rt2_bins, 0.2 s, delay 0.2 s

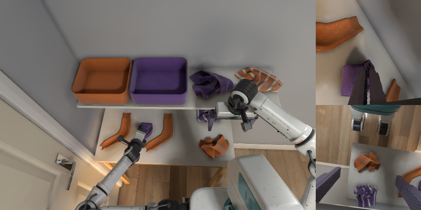R 372 13 1115, 0 0 -100, 0 100 0, 128. L 501 419 807, 80 -3 -60, 54 -40 74, 6. Base. Camera -3 202 1923, 51 11 -86, 6 -99 -8

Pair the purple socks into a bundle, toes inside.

0 128 128 128 128 128 128 0 128 129 127 128 128 128 241 128 128 128
